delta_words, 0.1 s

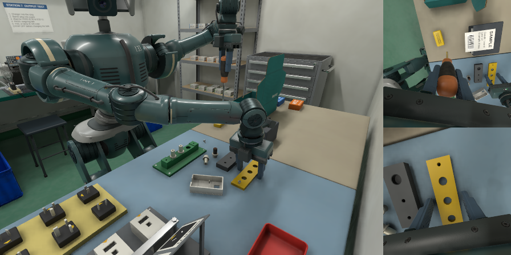R 176 399 519, 14 98 17, 77 0 -64, 56. L 128 142 827, -1 100 -1, 49 0 -87, 29. Base. Camera 413, 0 43 90, 100 1 0

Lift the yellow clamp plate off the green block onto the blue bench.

R up 4 tipaway 0 open 1 L right 0 close 29 B500500500
